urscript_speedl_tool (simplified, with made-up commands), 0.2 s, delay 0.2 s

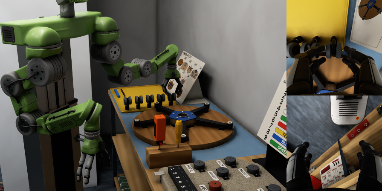R -201 730 1247, 0 100 0, 49 0 87, 126, tips 18 -74 147, 18 74 147, -18 74 147, -18 -74 147. L 172 687 2106, 1 100 -8, 98 0 20, 47, tips 18 32 147, 18 -32 147, -18 -31 147, -18 31 147. Base. Camera 782, 0 32 95, 100 1 0

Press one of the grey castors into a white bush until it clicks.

right: speedl(in_tool([0.000, 0.000, 0.000, 0.00, 0.00, 0.00]), a=5)
right: rq_move(0)
right: set_thumb([0.000, 0.000, 0.000])
right: set_index([0.000, 0.000, 0.000])
right: set_middle([0.000, 0.000, 0.000])
right: set_ring([0.000, 0.000, 0.000])
left: speedl(in_tool([-0.001, -0.003, 0.009, 0.00, 0.00, 0.00]), a=5)
left: rq_move(160)
left: set_thumb([0.000, 0.000, 0.000])
left: set_index([0.000, 0.000, 0.000])
left: set_middle([0.000, 0.000, 0.000])
left: set_ring([0.000, 0.000, 0.000])
set_base([0.000, 0.000, 0.00])
